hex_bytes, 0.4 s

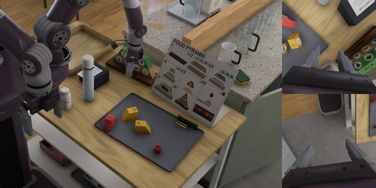R -219 852 820, 0 100 0, 67 0 74, 94. L 28 1134 1439, -11 99 1, 2 0 100, 52. Base. Camera 1284, 5 66 75, 100 -7 0

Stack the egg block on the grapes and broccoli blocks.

7FC80180180080080000074931892D87E8AE43773A800800800
